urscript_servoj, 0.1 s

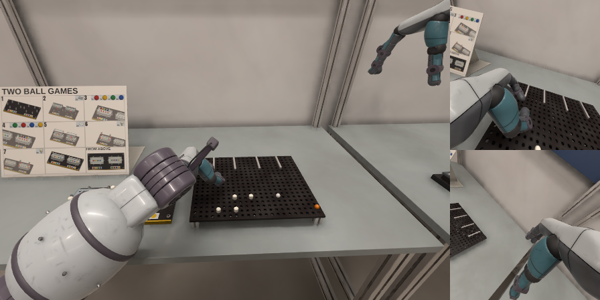R joints 55 89 18 94 89 -90 4, 603 -676 1138, 0 0 -100, 100 0 0, 119, tips 21 -14 152, 30 130 154, 6 130 155. L joints 90 19 -60 116 23 -77 100, 721 -201 871, 14 -68 -72, -99 -15 -5, 9, tips 24 -37 133, 26 -79 135, 8 -54 93. Torso joints 275. Base. Head -23 31. Camera 262 -35 1247, 79 -34 -52, -39 -92 0
servoj([0.9627, 1.5505, 0.3162, 1.6435, 1.5491, -1.5684, 0.0651]) # right
rq_move(0) # right
set_thumb([0.021, -0.014, 0.152]) # right
set_index([0.030, 0.130, 0.154]) # right
set_middle([0.006, 0.130, 0.155]) # right
servoj([1.5793, 0.3289, -1.0522, 2.0277, 0.4005, -1.3384, 1.7367]) # left
rq_move(237) # left
set_thumb([0.024, -0.037, 0.133]) # left
set_index([0.026, -0.079, 0.135]) # left
set_middle([0.008, -0.054, 0.093]) # left
set_torso([0.275])
set_base([0.000, 0.000, 0.0000])
set_head([-0.4047, 0.5430])

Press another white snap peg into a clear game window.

servoj([0.9621, 1.5499, 0.3156, 1.6441, 1.5480, -1.5680, 0.0653]) # right
servoj([1.5571, 0.3241, -1.0538, 2.0277, 0.3709, -1.3501, 1.7931]) # left
set_thumb([0.024, -0.038, 0.133]) # left
